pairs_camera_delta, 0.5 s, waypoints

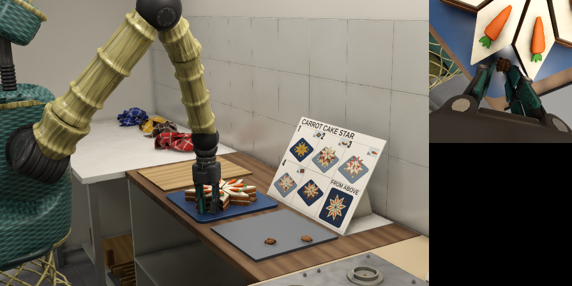R -20 205 1806, 4 97 25, 95 5 -32, 31. Base. Camera 677, -4 -97 -25

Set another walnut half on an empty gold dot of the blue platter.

position x=+2 y=-40 z=-22 rotation rx=-0.2 ry=+0.9 rz=+0.0 | base forward=+0 left=+0 turn_left=+0.0
